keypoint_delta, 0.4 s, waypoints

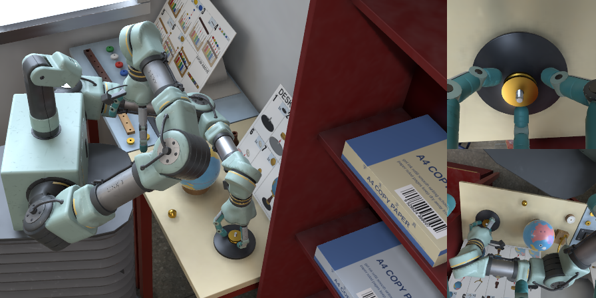R -121 1106 1191, 0 100 0, -11 0 99, 142, tips 0 -82 147, 71 41 147, -71 41 147. L 133 1498 1174, 0 100 0, 63 0 78, 49, tips 0 32 147, 28 -16 146, -28 -17 147. Base. Camera 1533, 5 70 71, 100 -7 0

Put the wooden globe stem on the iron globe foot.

R500500500 L501449509488500489510500512t500491500i493504500m507505500 B500500500
